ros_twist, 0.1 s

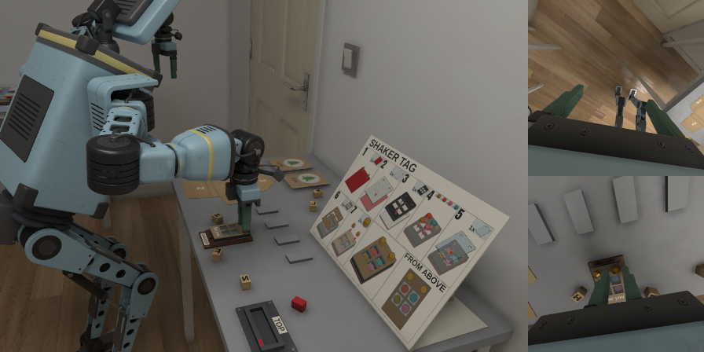R 191 -557 50, 0 -1 -100, -41 -91 1, 23. L 467 243 256, 0 0 -100, 0 -100 0, 110. Base. Camera -419 -1244 622, 63 64 -43, 72 -69 4

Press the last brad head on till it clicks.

right_twist: {linear: {x: 0.000, y: 0.000, z: 0.000}, angular: {x: 0.00, y: 0.00, z: 0.00}}
right_gripper: {position: 0.023}
left_twist: {linear: {x: 0.000, y: 0.000, z: 0.000}, angular: {x: 0.00, y: 0.00, z: 0.00}}
left_gripper: {position: 0.110}
cmd_vel: {linear: {x: 0.000, y: 0.000}, angular: {z: 0.00}}
